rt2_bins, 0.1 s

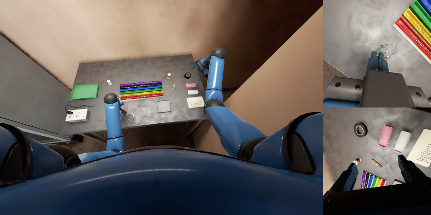R 696 -292 201, 29 21 -94, -82 -45 -35, 94. L 489 313 83, 26 19 -95, 59 -80 0, 5. Camera 93 -2 847, 45 -2 -89, -4 -100 0

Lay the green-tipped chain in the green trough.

0 128 128 128 128 128 128 0 133 122 145 128 129 115 239
